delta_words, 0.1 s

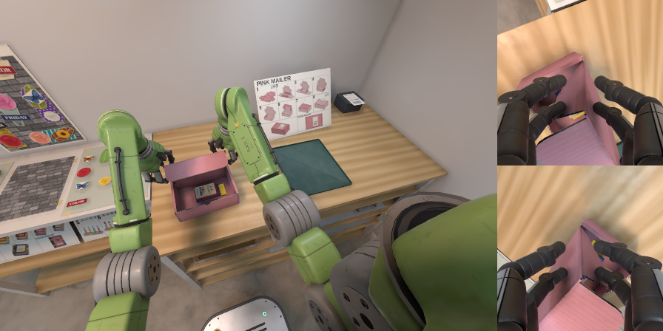R -87 524 497, -19 96 22, 80 28 -53, 32, tips 18 -24 147, 18 24 147, -18 26 147, -18 -24 147. L -287 526 418, 0 96 29, 10 -29 95, 31, tips 18 24 147, 18 -24 147, -18 -25 147, -18 24 147. Base. Head -19 50. Camera 1537, 0 77 64, 100 0 0

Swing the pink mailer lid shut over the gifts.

R right 9 down 21 near 24 tipaway 7 tipleft 3 close 1i500500500m500496500r500501500 L right 8 down 22 near 22 tipaway 5 tipleft 2 open 1t500500500i500499500m500501500r500500500 B500500500 E500500
